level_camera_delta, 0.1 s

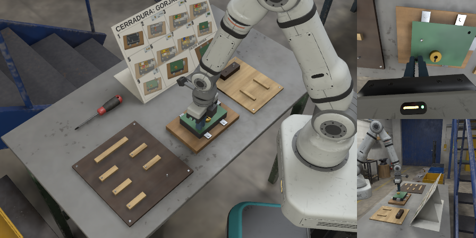R 74 1059 821, -2 100 -2, 58 3 81, 8. Base. Camera 1124, 0 78 62, 100 0 0

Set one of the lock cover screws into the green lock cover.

R500507500500500500492 B500500500
